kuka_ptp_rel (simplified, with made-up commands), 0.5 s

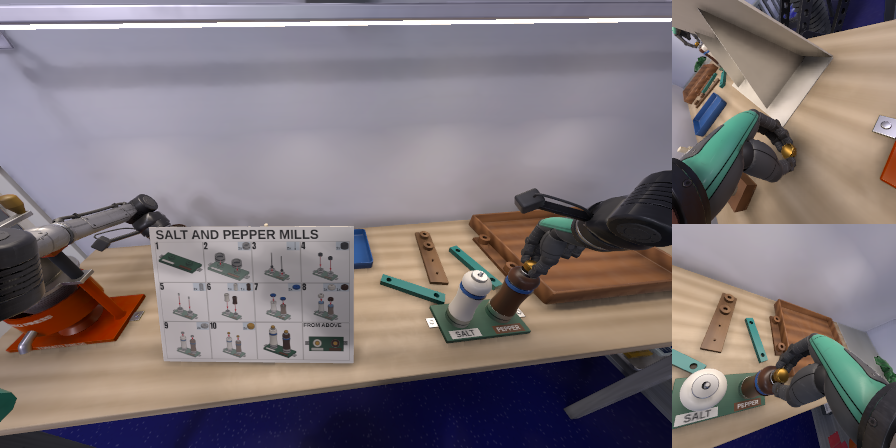R joints 95 73 -88 121 58 -76 66, 494 -280 179, 0 -1 -100, 97 -25 0, 21, tips 14 28 125, 23 64 126, 7 65 126, -10 42 56, -22 42 51. L joints 81 61 -102 40 134 -93 -130, 430 511 15, 0 0 -100, 22 98 0, 15, tips 15 -30 124, 24 -62 125, 6 -59 125, -10 -43 56, -22 -42 51. Torso joints 290. Base. Camera 122 20 509, 78 19 -60, 22 -98 -2

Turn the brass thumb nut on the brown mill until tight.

R: PTP_REL {A1 -3.54, A2 4.65, A3 3.58, A4 -10.08, A5 32.01, A6 18.43, A7 -65.15}
R: GRIP(28.5)
R: SET_thumb({thumb_x 1.0, thumb_y -3.2, thumb_z 0.1})
R: SET_index({index_x 0.3, index_y 4.1, index_z -0.1})
R: SET_middle({middle_x 0.0, middle_y 2.7, middle_z -0.9})
R: SET_ring({ring_x 0.2, ring_y -2.2, ring_z 8.6})
R: SET_little({little_x -0.6, little_y -0.9, little_z 3.9})
L: PTP_REL {A1 -0.06, A2 -0.14, A3 0.01, A4 -0.26, A5 0.04, A6 -0.08, A7 -0.10}
L: GRIP(0.0)
